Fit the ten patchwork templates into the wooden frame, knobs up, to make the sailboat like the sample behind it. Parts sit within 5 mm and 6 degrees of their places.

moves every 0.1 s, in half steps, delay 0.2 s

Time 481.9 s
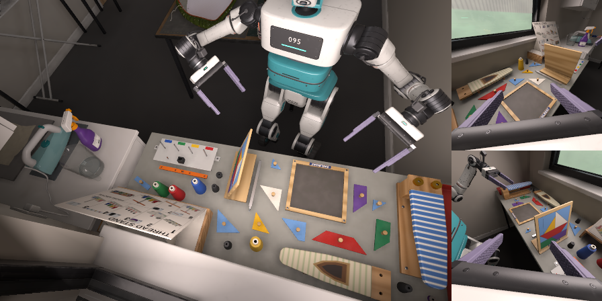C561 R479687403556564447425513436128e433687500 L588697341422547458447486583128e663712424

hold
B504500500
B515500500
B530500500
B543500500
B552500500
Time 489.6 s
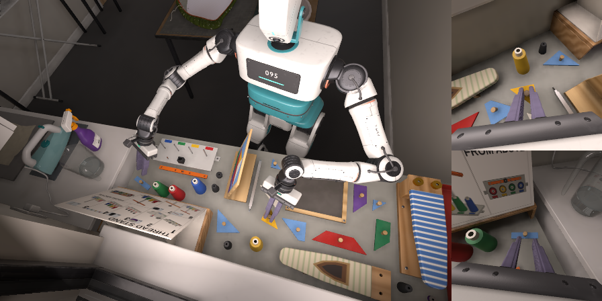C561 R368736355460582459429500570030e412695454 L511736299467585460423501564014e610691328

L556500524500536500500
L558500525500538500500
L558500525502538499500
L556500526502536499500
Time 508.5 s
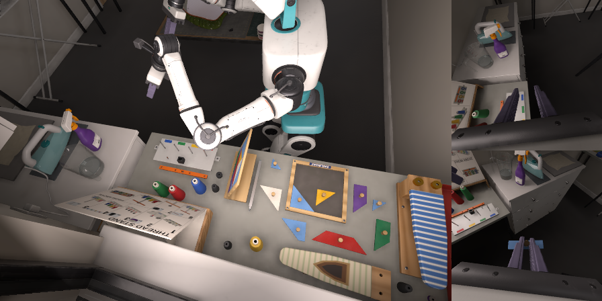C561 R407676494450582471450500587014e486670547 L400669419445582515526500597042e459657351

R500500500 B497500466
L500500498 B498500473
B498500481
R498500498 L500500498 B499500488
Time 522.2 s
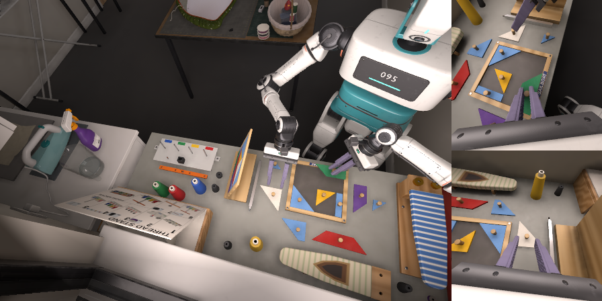C561 R518738332483582445405500531042e519708439 L577739344455589491480500598014e657678294

R496510486 L499514498
R494516483 L501522497
R493518481 L502526499
R495520480 L500526500
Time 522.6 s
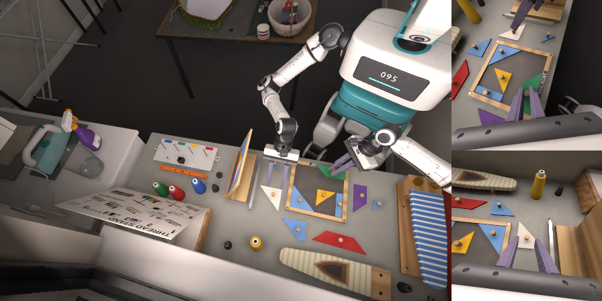C561 R517740330483582445405500530042e520709437 L577742344455589491480500598014e658680295

R494522483 L499522498
R495522484 L500518500
R497522488500500500494 L500510500
R498518492 L501504502
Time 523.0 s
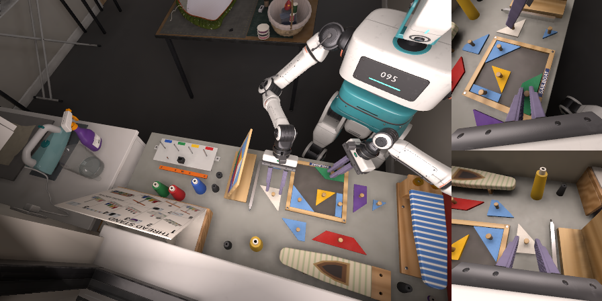C561 R516744326483582445405500530042e521710435 L577746344455589491480500598014e658683295

R497516495500500500487 L502502503
R498512497 L502502503
R501508497
L500500500
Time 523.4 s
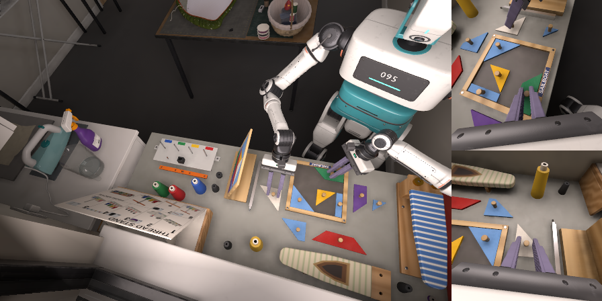C561 R515748324483582445405500530029e522711434 L577748344455589491480500598014e658683296

R500500500
R500500500500500500478 L500500500500500500516
hold
hold
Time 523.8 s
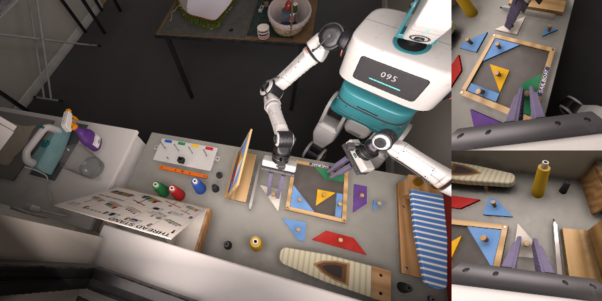C561 R515749324483582445405500530015e522711434 L577748344455589491480500598014e658684296

hold
hold
hold
L500488500e495486496
L500474500
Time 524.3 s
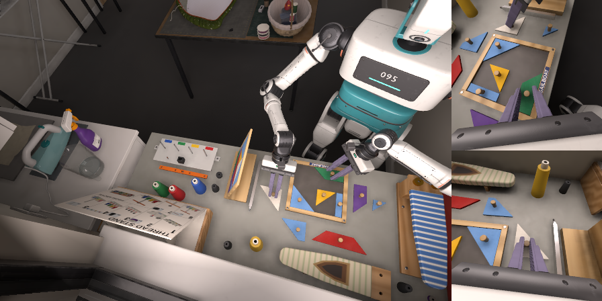C561 R515749324483582445405500530014e522711434 L577748344455589491480500598030e658684296

L500462500500496500500
L499456498500490500512
L501462497500480500500
L501476497500472500500
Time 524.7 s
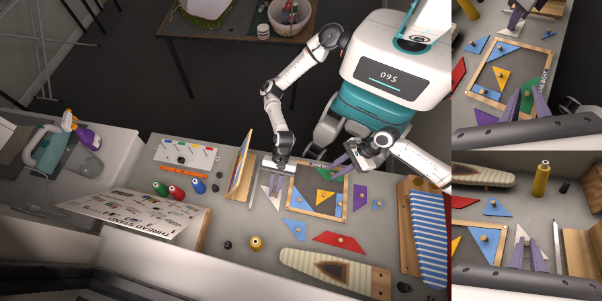C561 R515749324483582445405500530014e522711434 L577740344455589489477500597030e656679295

L499488498500466500500
L501496497500462500500
L501500497500462500500
R500496500 L502502499499462498500e453510519
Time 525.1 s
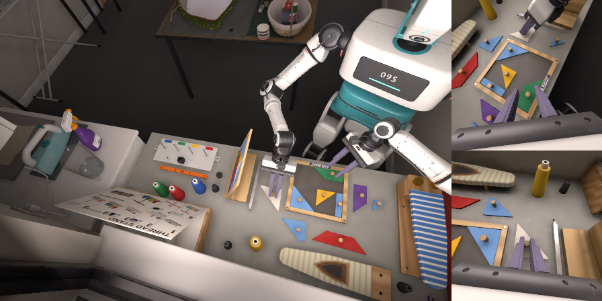C561 R515749324483582445405500530014e522711434 L577736344459589481457499590042e649681297

R500486500 L502500499499462498500e448488515
R500474500 L502500496500462500500e452468510
R506460499 L511500491500462500500e462460507
R516450500 L523500484500462500500e477458500
